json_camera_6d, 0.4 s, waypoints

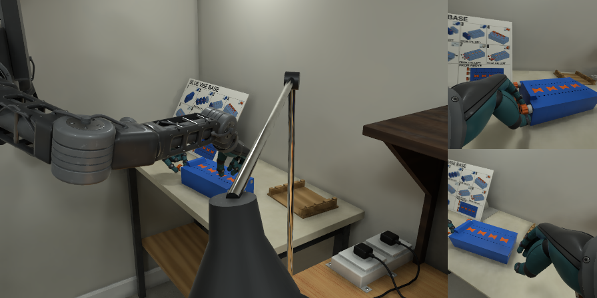R 9 62 1141, -24 77 59, 77 -22 60, 20, tips 15 29 124, 24 64 125, 6 64 125, -10 40 66. L -152 62 1409, 50 86 -12, -73 35 -58, 13, tips 15 -27 124, 16 -65 125, 6 -44 72, -10 -40 64. Base. Camera 595, 0 -94 -34
{"right": {"position": [0.009, 0.062, 1.141], "rotation": [-0.589, -0.599, 0.542, 0.771, -0.218, 0.598], "gripper": 0.020, "thumb": [0.015, 0.029, 0.124], "index": [0.024, 0.064, 0.125], "middle": [0.006, 0.064, 0.125], "ring": [-0.010, 0.040, 0.066]}, "left": {"position": [-0.152, 0.062, 1.409], "rotation": [0.456, -0.380, -0.805, -0.733, 0.352, -0.582], "gripper": 0.013, "thumb": [0.015, -0.027, 0.124], "index": [0.016, -0.065, 0.125], "middle": [0.006, -0.044, 0.072], "ring": [-0.010, -0.040, 0.064]}, "base": [0.000, 0.000, 0.000]}

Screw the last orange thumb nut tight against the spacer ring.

{"right": {"position": [0.009, 0.062, 1.141], "rotation": [-0.589, -0.599, 0.542, 0.771, -0.218, 0.598], "gripper": 0.021, "thumb": [0.015, 0.029, 0.124], "index": [0.024, 0.064, 0.125], "middle": [0.006, 0.064, 0.125], "ring": [-0.010, 0.040, 0.066]}, "left": {"position": [-0.152, 0.061, 1.408], "rotation": [0.622, -0.420, -0.660, -0.726, 0.004, -0.687], "gripper": 0.006, "thumb": [0.015, -0.030, 0.124], "index": [0.016, -0.061, 0.125], "middle": [0.006, -0.044, 0.074], "ring": [-0.010, -0.040, 0.065]}, "base": [0.000, 0.000, 0.000]}
